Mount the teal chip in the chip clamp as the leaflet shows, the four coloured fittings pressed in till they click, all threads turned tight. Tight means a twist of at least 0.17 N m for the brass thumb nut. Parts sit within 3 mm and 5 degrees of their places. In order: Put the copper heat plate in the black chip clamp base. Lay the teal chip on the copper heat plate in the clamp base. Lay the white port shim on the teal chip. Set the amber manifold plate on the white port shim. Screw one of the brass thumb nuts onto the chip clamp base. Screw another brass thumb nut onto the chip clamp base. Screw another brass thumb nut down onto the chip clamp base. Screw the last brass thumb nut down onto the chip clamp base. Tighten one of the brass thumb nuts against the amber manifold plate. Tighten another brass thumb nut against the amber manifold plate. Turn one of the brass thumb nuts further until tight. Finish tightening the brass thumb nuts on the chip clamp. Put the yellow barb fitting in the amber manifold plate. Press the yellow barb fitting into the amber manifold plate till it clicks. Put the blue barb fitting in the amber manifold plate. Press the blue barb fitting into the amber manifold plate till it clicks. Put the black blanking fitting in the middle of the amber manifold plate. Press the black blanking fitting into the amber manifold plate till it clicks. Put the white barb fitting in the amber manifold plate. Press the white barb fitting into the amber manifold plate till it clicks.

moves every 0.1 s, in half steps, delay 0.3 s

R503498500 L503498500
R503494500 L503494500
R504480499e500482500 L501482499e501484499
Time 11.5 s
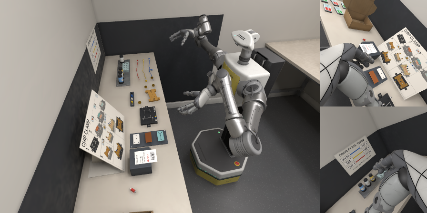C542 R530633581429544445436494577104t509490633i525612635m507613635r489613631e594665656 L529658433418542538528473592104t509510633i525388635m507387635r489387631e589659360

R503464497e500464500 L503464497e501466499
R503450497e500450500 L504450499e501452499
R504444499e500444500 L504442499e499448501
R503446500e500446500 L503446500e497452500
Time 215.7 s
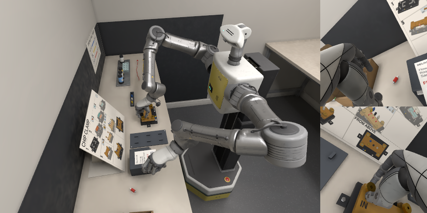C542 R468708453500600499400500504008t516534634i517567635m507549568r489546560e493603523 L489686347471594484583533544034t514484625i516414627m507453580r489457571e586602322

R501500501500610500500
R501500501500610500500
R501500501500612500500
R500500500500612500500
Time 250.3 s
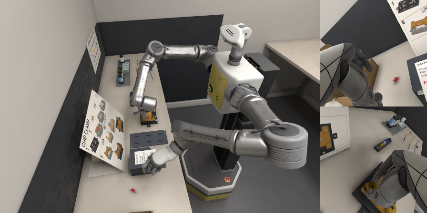C542 R469709452501600500460500591005t517538633i517569634m507548568r489547560e492617502 L489686347471594484583533544034t514484625i516414627m507453580r489457571e586602322

R500496506501552501500t507550468
R501494507500568500500t507549468
R501494507500574500500t507549468
R501496507500574500500t507549468
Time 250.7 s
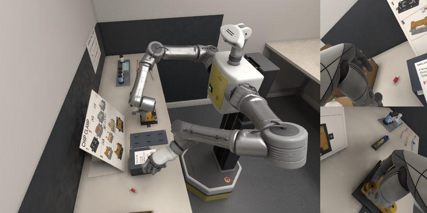C542 R469709452500600500469500595005t517538633i517569634m507548568r488547560e492618501 L489686347471594484583533544034t514484625i516414627m507453580r489457571e586602322

R503496509500572500500t507549468e497536494
R503494509500556500500t507549468
R503494509500530500500t507549468
Rt507549468
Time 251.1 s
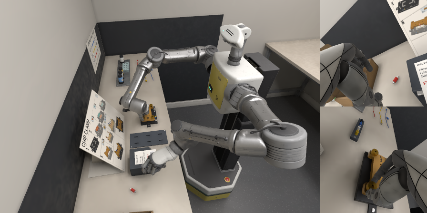C542 R468709451500600500519500598005t517538633i517569634m507548568r488547560e491626499 L488686347471594484583533544034t514484625i516414627m507453580r489457571e586602322

Rt507549468
Rt507549468
R504494507500504500500t507549468
R504494507500514500500t507549468
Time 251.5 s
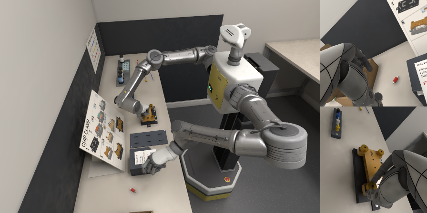C542 R468709451500600500544500590005t517538633i517569634m507548568r488547560e491629499 L489686347471594484583533544034t514484625i516414627m507453580r489457571e586602322

R504496507500532500500t507549468
R504496507500552500500t507549468
R504494507500568500500t507549468
R504494507500574500500t507549468
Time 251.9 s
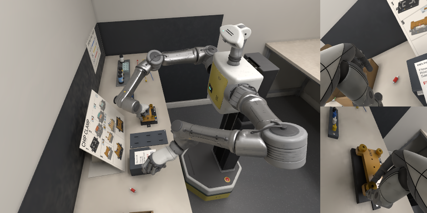C542 R468709451500600500550500587005t517538633i517569634m507548568r488547560e491630499 L489686347471594484583533544034t514484625i516414627m507453580r489457571e586602322

R505496506500574500500t507549468
R505494506499574501500t506549468
R505494506499558501500t506549468
R505494506499530499500t506549468
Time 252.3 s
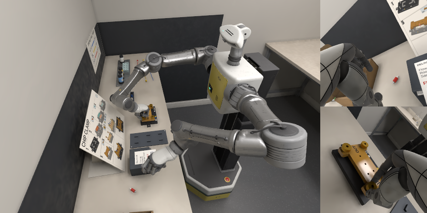C542 R468709451500600500584500554005t517538633i517569634m507548568r488547560e489635503 L488686347471594484583533544034t514484625i516414627m507453580r489457571e586602322

Rt506549468
Rt506549468
Rt506549468
R507494504499506501500t506549468
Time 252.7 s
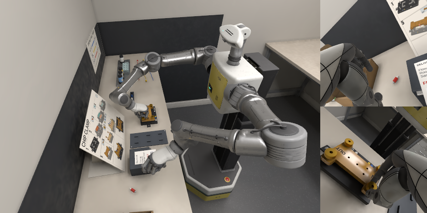C542 R468709452501600500597499525005t517538633i517569634m507548568r488547560e488638510 L489686347471594484583533544034t514484625i516414627m507453580r489457571e586602322

R507494504499514501500t506549468
R507494504499530501500t506549468
R507494504500546500500t506549468
R507494504500556500500t506549468
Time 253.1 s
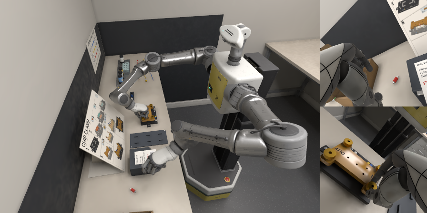C542 R468709452500600500598500522005t517538633i517569634m507548568r488547560e488638510 L489686347471594484583533544034t514484625i516414627m507453580r489457571e586602322

R507494504497560500500t506549468
R506494503497562500500t506549468e497502558
R506494503497564500500t506550468
R507494502499550501500t506550468
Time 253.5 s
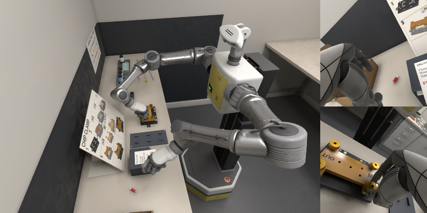C542 R468709452500600501600500490005t516537633i517569634m507548568r488547560e487639517 L488686347471594484583533544034t514484625i516414627m507453580r489457571e586602322

R507494504499526499500t507550468
R510496507499508499500t508551466i512448466
Rt508550466
Rt508550466
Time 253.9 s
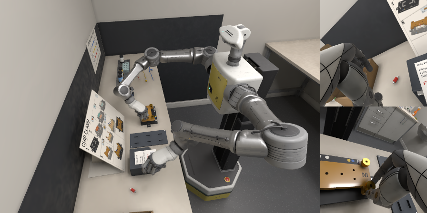C542 R467709451500600500589500454004t517538633i517568633m507548568r488547560e487639529 L488686347471594484583533544034t514484625i516414627m507453580r489457571e587603322

R510496507t503529487i505470488
R508496506t500499500i500499500
R507496504i499500500
R503498506i498501499
R500498503t501502499i500501499
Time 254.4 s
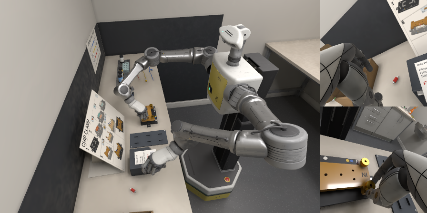C542 R467709451501600500588499453004t517538633i517568634m507548568r488547560e487639530 L488687347471594484583533544034t514484625i516414627m507453580r489457571e587603322

Rt500502499i500501499
Rt500497499i500504500m500500501
Rt499492500i500509501m500499506r500498505
R503496503t498489501i500509502m500498508r500499505
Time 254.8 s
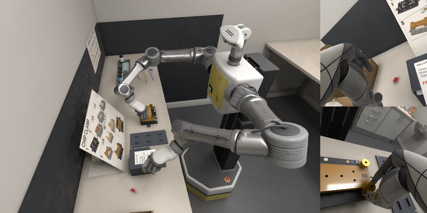C542 R467708452501600500588499453009t516534634i516571634m507548568r488547560e487639530 L489686348470594484583533544034t514484625i516414627m507453580r489457571e587603322

R503492503t499493501i500505501m500498508r500499506
R504486504t500498501i500500501m500500506r501499506
R505480506m500501504
R507476504i500498500r500499504
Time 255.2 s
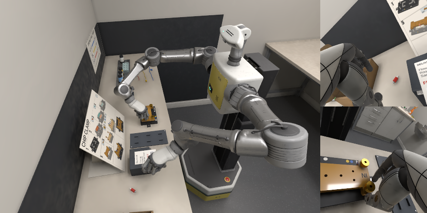C542 R467708451501600500588499453017t515529633i516577634m507547571r489545563e487639530 L489686347471594484583533544034t514484625i516414627m507453580r489457571e587603322

R506474503i500498500m500500502r500499502
R503478503i500497500
hold
hold
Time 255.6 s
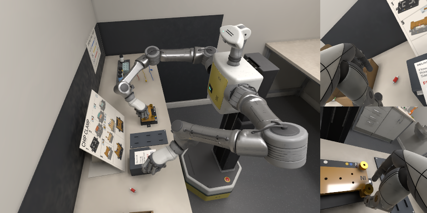C542 R468705452501600500588499453022t514525634i516579636m507547579r489544570e487637531 L489686347471594484583533544034t514484625i516414627m507453580r489457571e587603322

hold
R503502503t500502500i500498500
R503504503499496501500t500504499i500495499m499500500
R503512503499490501500t501513497i501487497m500500497r500500498
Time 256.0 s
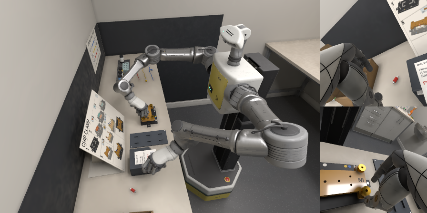C542 R468702452501600500588499453020t514525634i516576636m507547580r489543571e487636531 L489686347471594484583533544034t514484625i516414627m507453580r489457571e587603322

R503520503500484500500t500502500i500497500m500501500r499500500
R503526503501474501500t499497501i499503501r500500501
R503522503501460501500r500500501
R503512503501432501500
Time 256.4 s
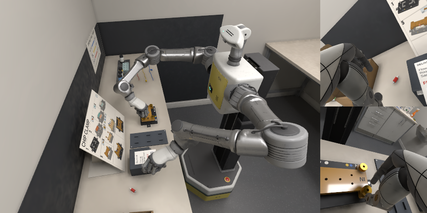C542 R468704452500600499590500457008t516533633i517568634m507547579r489543570e487637531 L489686347471594484583533544034t514484625i516414627m507453580r489457571e587603322

R504502502500404500500i500501500
R503498500500388500500
R503496500501388501500
R504498502503404503500
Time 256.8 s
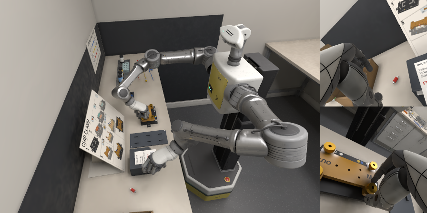C542 R468709452500600499600500493017t515528634i516573635m507548580r489543571e487639522 L489686347471594484583533544034t514484625i516414627m507453580r489457571e587603322

R503498503501424501500
R501496504501456501500
hold
hold
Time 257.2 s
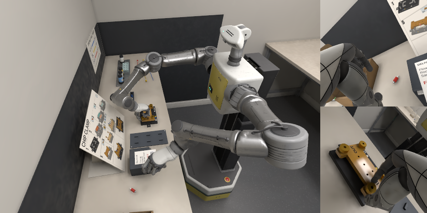C542 R468709452500600499579501561017t515527634i516573635m507548580r489543571e489636505 L489686347471594484583533544034t514484625i516414627m507453580r489457571e586603322

hold
Rt501504500i500497500
R503498503500500500500t501506500i500495500
Ri500495500
Rt501505500i500495500
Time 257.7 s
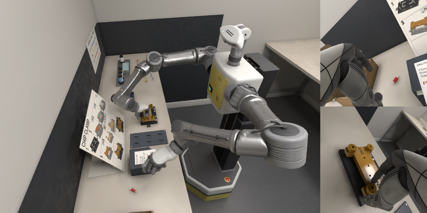C542 R468708452500600500570500571017t515527634i516573635m507548580r489543571e490634502 L489686347471594484583533544034t514484625i516414627m507453580r489457571e586603322

Rt500499500i500495500
Rt501511497i502489497m500499499
Rt504533486i506468485m500499497r500500497
Rt508551470i511453468m500500496
R501498501500506500500t509554465i512450463m500500496r500500497
